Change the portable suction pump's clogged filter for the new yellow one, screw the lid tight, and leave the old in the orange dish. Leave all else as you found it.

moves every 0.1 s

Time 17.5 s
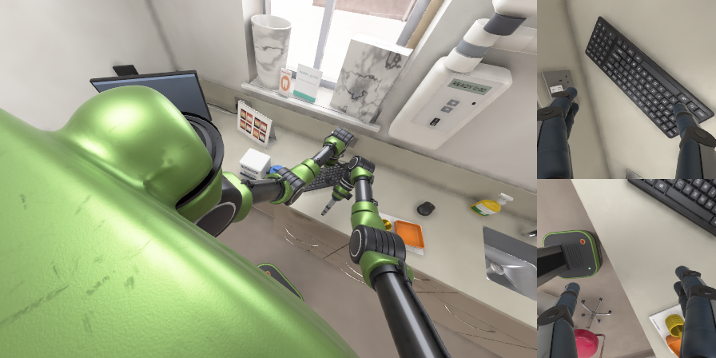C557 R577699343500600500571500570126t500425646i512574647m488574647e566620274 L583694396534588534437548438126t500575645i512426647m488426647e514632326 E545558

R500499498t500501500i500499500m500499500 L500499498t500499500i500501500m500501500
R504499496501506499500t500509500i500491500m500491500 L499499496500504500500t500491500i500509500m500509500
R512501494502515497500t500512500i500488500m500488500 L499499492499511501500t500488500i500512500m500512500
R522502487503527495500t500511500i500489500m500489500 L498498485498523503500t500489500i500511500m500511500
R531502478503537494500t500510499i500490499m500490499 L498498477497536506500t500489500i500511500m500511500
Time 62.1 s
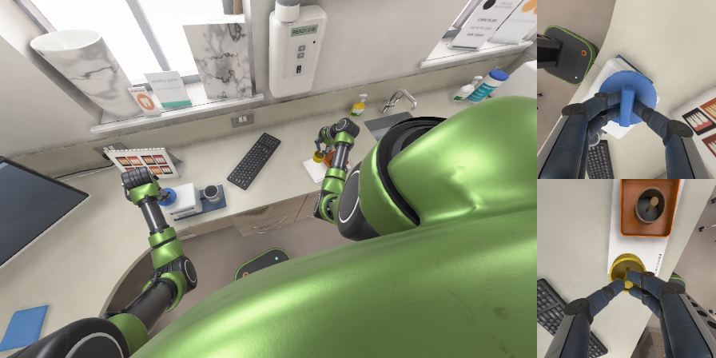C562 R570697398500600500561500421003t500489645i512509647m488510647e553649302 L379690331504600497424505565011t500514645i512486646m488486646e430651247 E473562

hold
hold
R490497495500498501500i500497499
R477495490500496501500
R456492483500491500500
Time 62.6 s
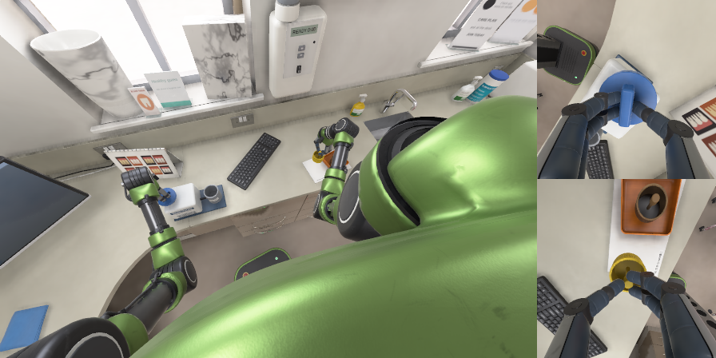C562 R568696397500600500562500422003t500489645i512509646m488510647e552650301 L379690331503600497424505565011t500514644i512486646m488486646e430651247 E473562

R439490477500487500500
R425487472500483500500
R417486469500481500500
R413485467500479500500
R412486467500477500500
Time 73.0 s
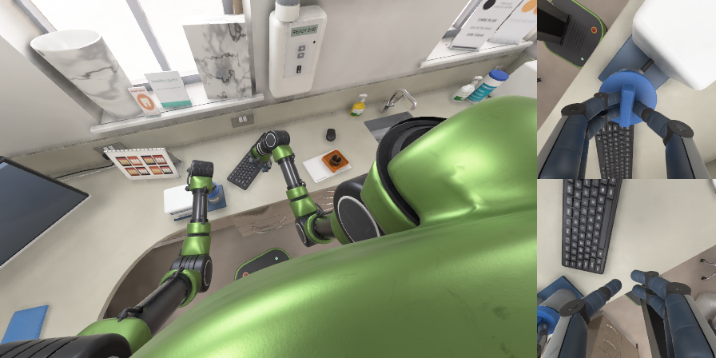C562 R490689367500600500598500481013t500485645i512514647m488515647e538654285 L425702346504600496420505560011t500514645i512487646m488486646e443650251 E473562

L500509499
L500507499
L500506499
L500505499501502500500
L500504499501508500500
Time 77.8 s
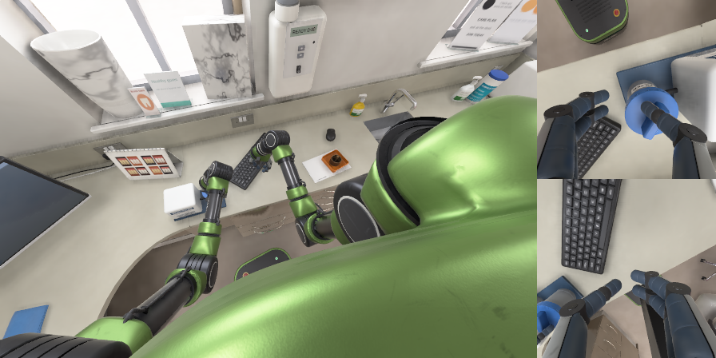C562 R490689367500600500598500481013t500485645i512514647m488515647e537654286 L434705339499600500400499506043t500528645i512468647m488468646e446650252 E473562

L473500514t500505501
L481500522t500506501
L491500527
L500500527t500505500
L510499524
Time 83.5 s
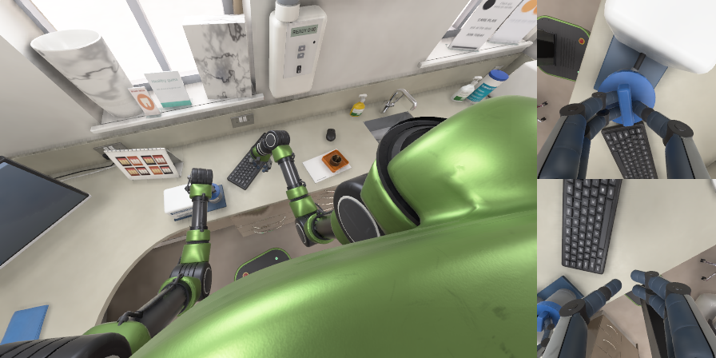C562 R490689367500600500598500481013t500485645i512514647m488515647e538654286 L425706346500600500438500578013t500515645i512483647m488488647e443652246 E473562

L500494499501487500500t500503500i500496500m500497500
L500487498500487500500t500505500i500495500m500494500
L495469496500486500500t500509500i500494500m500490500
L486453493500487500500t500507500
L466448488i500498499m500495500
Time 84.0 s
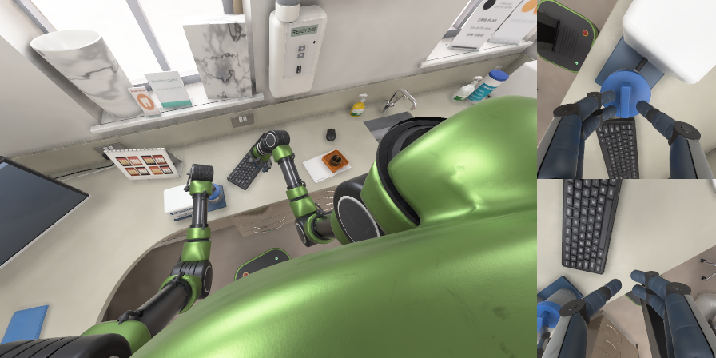C562 R490689367500600500598500481013t500485645i512514647m488515647e538654285 L424699345500600501425500566029t500523645i512476647m488478647e443652247 E473562

L447454483
L436464479
L436472479499501500500
L448479483
L463485488500502501500
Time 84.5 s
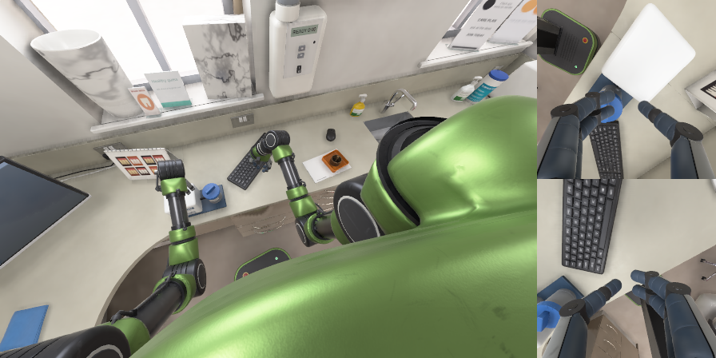C562 R490689367500600500598500481013t500485645i512514647m488515647e538654286 L403685339501600500423500563031t500525645i512476646m488476647e438652247 E473562

L479491492
hold
hold
hold
hold
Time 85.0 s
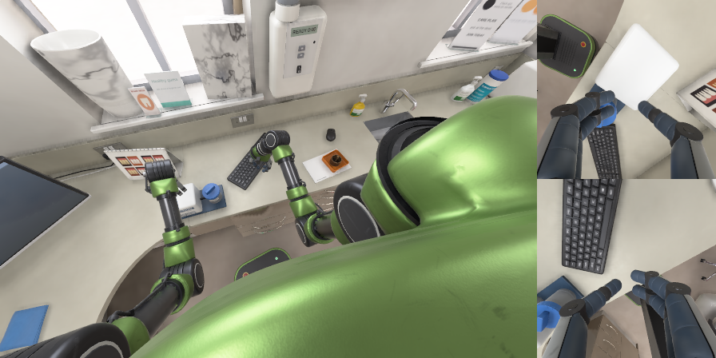C562 R490689367500600500598500481013t500485645i512514647m488515647e538654285 L397683337500600501423499564031t500525645i512476646m488476647e436652247 E473562

hold
hold
hold
hold
hold
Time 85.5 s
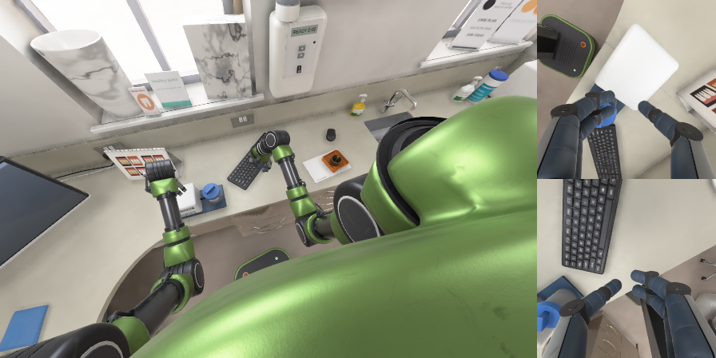C562 R490689367500600500598500481013t500485645i512514647m488515647e538654286 L397683337500600500423499564031t500525645i512476646m488476647e437651247 E473562

hold
hold
hold
hold
hold
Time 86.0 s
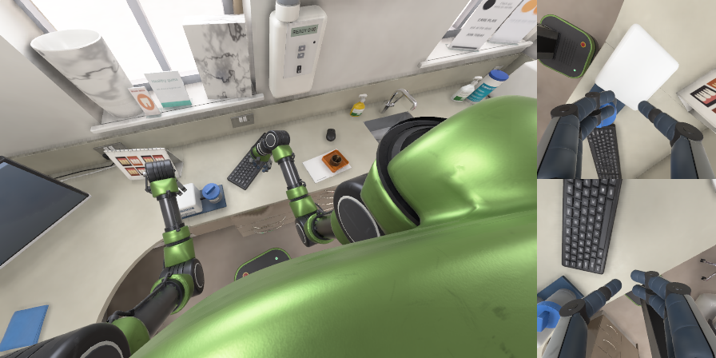C562 R490689367500600500598500481013t500485645i512514647m488515647e538654286 L397683337500600500423499564031t500525645i512476646m488476647e437652247 E473562

done
